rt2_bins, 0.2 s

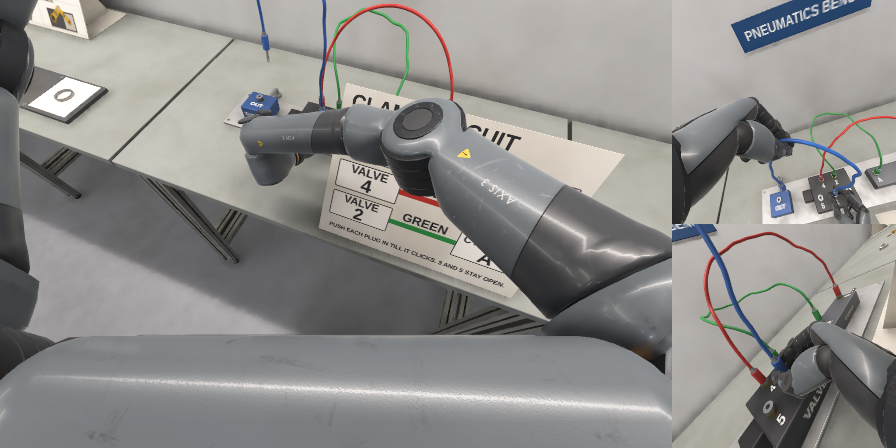R 677 36 77, 95 -1 -31, 1 -100 5, 6, tips 20 35 122, 25 59 125, 6 57 123, -13 40 62. L 729 100 410, -6 -33 -94, -97 24 -3, 0, tips 16 -43 124, 24 -51 125, 6 -46 124, -14 -43 57. Base. Head 0 62. Camera 112 0 560, 47 0 -88, 0 -100 0

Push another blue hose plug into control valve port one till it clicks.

0 128 128 128 128 128 128 255 128 129 127 128 129 129 128 128 128 128 128 126 128 128 128 128 128 128 255 128 128 128 128 128 128 128 128 128 128 128 128 128 128 128 128 128
